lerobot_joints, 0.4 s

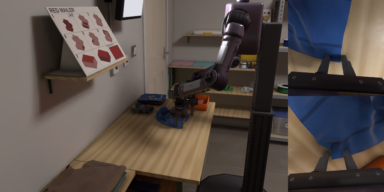R joints -2 19 -34 82 -32 -65 12, 341 -125 793, 3 -2 -100, 81 -58 3, 39. L joints 13 23 -49 75 -46 -56 -8, 369 115 793, 3 0 -100, -99 11 -3, 30. Torso joints 936. Base. Camera 82 1639 1512, 31 -90 -32, -95 -31 -2
{"right_j1.pos": -1.6, "right_j2.pos": 19.1, "right_j3.pos": -34.2, "right_j4.pos": 81.6, "right_j5.pos": -32.4, "right_j6.pos": -65.0, "right_j7.pos": 11.9, "right_grip.pos": 35, "left_j1.pos": 13.2, "left_j2.pos": 22.8, "left_j3.pos": -48.6, "left_j4.pos": 74.6, "left_j5.pos": -45.5, "left_j6.pos": -56.0, "left_j7.pos": -7.8, "left_grip.pos": 28, "t1.pos": 936.1, "forward.pos": 0.0, "left.pos": 0.0, "turn_left.pos": 0.0}

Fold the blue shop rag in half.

{"right_j1.pos": -0.9, "right_j2.pos": 19.0, "right_j3.pos": -33.7, "right_j4.pos": 80.6, "right_j5.pos": -32.7, "right_j6.pos": -64.6, "right_j7.pos": 11.5, "right_grip.pos": 15, "left_j1.pos": 13.8, "left_j2.pos": 22.7, "left_j3.pos": -49.1, "left_j4.pos": 73.7, "left_j5.pos": -44.6, "left_j6.pos": -55.2, "left_j7.pos": -8.5, "left_grip.pos": 15, "t1.pos": 935.5, "forward.pos": 0.0, "left.pos": 0.1, "turn_left.pos": 0.0}
